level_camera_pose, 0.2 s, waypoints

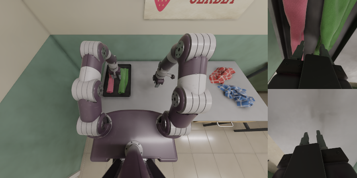R 191 651 388, 0 100 0, 0 0 100, 30. L -163 701 495, -1 100 0, 100 1 -1, 54. Base. Head 0 62. Camera 1565, 0 88 47, 100 0 0
R548663347500600500500500600030 L459675374499600500600501499054 B500500500 E500500

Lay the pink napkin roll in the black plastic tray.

L468675373500600500600500498057
